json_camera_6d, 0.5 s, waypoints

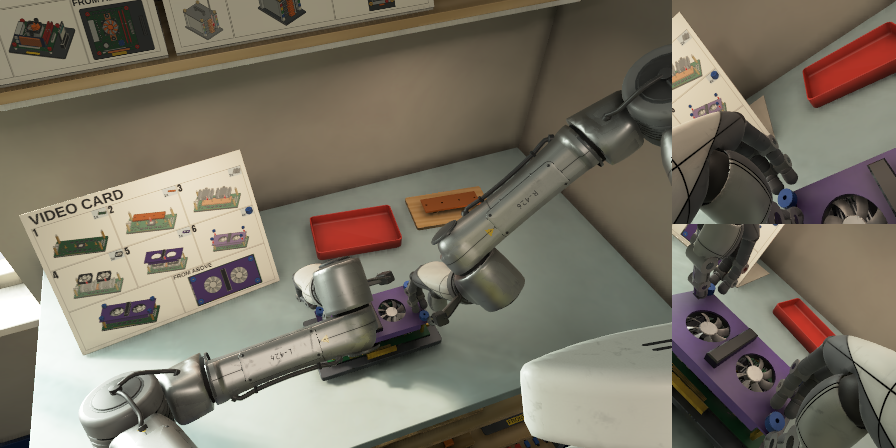R 170 167 986, 3 70 71, -50 -61 62, 22, tips 16 32 134, 25 70 135, 6 70 135, -11 45 64. L -27 163 1001, 2 70 71, 50 61 -62, 21, tips 16 -33 133, 26 -70 135, 7 -70 135, -11 -45 63. Base. Camera 1734, -3 -70 -72
{"right": {"position": [0.170, 0.167, 0.986], "rotation": [-0.866, 0.373, -0.332, -0.499, -0.608, 0.618], "gripper": 0.022, "thumb": [0.016, 0.032, 0.134], "index": [0.025, 0.070, 0.135], "middle": [0.006, 0.070, 0.135], "ring": [-0.011, 0.045, 0.064]}, "left": {"position": [-0.027, 0.163, 1.001], "rotation": [0.867, -0.366, 0.337, 0.497, 0.611, -0.616], "gripper": 0.021, "thumb": [0.016, -0.033, 0.133], "index": [0.026, -0.070, 0.135], "middle": [0.007, -0.070, 0.135], "ring": [-0.011, -0.045, 0.063]}, "base": [0.000, 0.000, 0.000]}

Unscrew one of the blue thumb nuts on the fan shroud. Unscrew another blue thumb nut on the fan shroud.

{"right": {"position": [0.165, 0.169, 0.985], "rotation": [-0.822, -0.386, 0.420, 0.569, -0.599, 0.563], "gripper": 0.023, "thumb": [0.016, 0.031, 0.134], "index": [0.025, 0.071, 0.135], "middle": [0.006, 0.071, 0.135], "ring": [-0.011, 0.043, 0.071]}, "left": {"position": [-0.032, 0.165, 0.998], "rotation": [0.820, 0.388, -0.421, -0.571, 0.598, -0.562], "gripper": 0.024, "thumb": [0.015, -0.031, 0.134], "index": [0.026, -0.071, 0.135], "middle": [0.007, -0.071, 0.135], "ring": [-0.011, -0.044, 0.071]}, "base": [0.000, 0.000, -0.001]}
